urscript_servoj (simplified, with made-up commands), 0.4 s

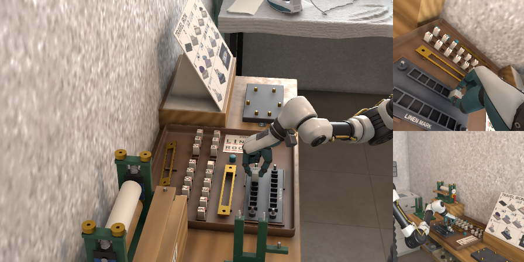R joints 0 33 118 10 -86 44, 426 -399 911, 0 0 -100, 85 -52 0, 5, tips 15 33 124, 16 61 125, 7 45 63, -10 42 56, -22 42 51. Torso joints 374. Base. Camera 1086 721 1874, -33 -77 -54, -92 40 -1
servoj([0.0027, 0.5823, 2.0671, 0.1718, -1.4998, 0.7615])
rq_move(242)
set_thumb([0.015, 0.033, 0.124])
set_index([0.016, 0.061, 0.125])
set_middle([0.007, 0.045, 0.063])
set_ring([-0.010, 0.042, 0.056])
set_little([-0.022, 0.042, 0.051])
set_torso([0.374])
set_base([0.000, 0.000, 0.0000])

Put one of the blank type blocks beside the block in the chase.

servoj([-0.0067, 0.5672, 2.0508, 0.1507, -1.4724, 0.7546])
rq_move(255)
set_thumb([0.017, 0.046, 0.120])
set_index([0.018, 0.048, 0.121])
set_base([0.000, 0.000, 0.0001])
